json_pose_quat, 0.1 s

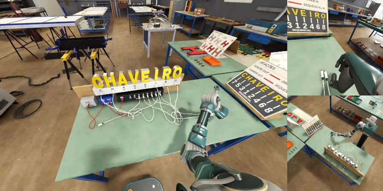R 417 -614 79, 30 -28 -91, -68 -73 0, 10, tips 17 29 106, 17 65 108, 7 43 74, -10 40 66, -21 40 59. Base. Head -11 46. Camera 132 -21 666, 68 -14 -72, -20 -98 0
{"arm": {"position": [0.417, -0.614, 0.079], "rotation": [0.078, 0.909, -0.359, 0.198], "gripper": 0.010, "thumb": [0.017, 0.029, 0.106], "index": [0.017, 0.065, 0.108], "middle": [0.007, 0.043, 0.074], "ring": [-0.010, 0.040, 0.066], "little": [-0.021, 0.040, 0.059]}, "base": [0.000, 0.000, 0.000], "head": [-0.200, 0.799]}

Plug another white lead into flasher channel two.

{"arm": {"position": [0.413, -0.618, 0.077], "rotation": [0.057, 0.937, -0.292, 0.185], "index": [0.017, 0.065, 0.107], "middle": [0.007, 0.043, 0.075]}, "head": [-0.199, 0.799]}
